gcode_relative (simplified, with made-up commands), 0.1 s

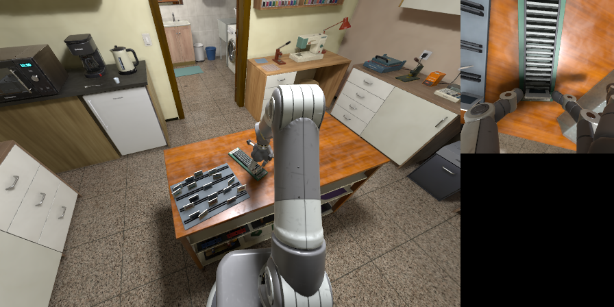R 620 -55 63, 3 -3 -100, 58 -81 4, 56, tips 0 -40 176, 30 125 157, 0 39 178, -30 125 157. Camera 20 151 832, 68 -5 -73, -7 -100 0

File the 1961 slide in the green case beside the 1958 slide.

G91 G1 X0.0 Y0.0 Z1.9 A0.0 B0.0 C0.0 S55.8
